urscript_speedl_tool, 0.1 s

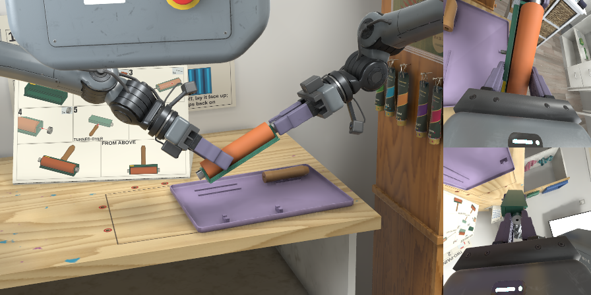R 96 411 1305, -86 42 -28, 24 -14 -96, 21. L -18 471 1276, 81 58 -8, 14 -33 -93, 52. Base. Camera 1444, -1 33 94, 100 4 0

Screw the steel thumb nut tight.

speedl(in_tool([-0.001, 0.006, -0.006, -0.02, -0.04, 2.17]), a=5) # right
rq_move(215) # right
speedl(in_tool([0.008, 0.005, -0.003, 0.59, 0.06, 0.29]), a=5) # left
rq_move(222) # left
set_base([0.000, 0.000, 0.00])
